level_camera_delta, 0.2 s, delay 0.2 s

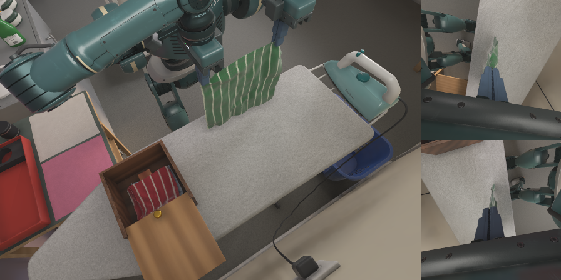R -41 412 365, 0 100 1, -51 -1 86, 1. L 145 412 480, 0 100 0, 52 0 -85, 2. Base. Camera 813, -5 90 44, 100 6 0

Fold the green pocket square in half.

R500500500500500500499 L500500500500500500498 B500500500
